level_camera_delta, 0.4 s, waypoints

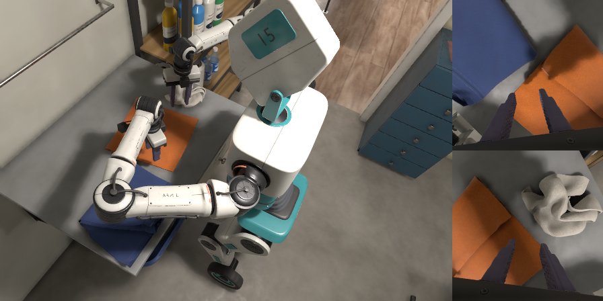R -77 947 846, -7 100 -3, 93 7 37, 48. L -151 950 601, -4 100 5, -55 -7 83, 46. Base. Camera 1201, 10 83 55, 99 -12 0

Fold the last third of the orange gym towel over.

R533500485499499502499 L535501492503502501500 B500500500
